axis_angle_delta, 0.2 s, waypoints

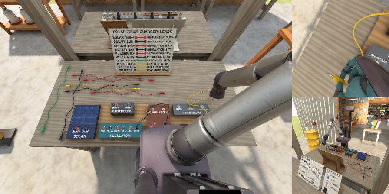R 417 -311 983, 74 -34 -58, -65 -14 -75, 0, tips 18 36 105, 19 57 107, 6 45 62, -10 42 56, -22 42 51. Base. Head 0 62. Camera 6 152 1643, 47 0 -88, 0 -100 0

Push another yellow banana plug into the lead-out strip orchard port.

position: -0.5 0.8 1.3; rotation: 0.50 -0.83 -0.23 15.0; gripper: 0.0; thumb: 0.3 2.2 -1.4; index: 0.5 -2.1 -1.5; middle: 0.0 0.0 0.0; ring: 0.0 0.0 0.1; little: 0.0 0.0 0.0
base: 0.0 0.0 0.0
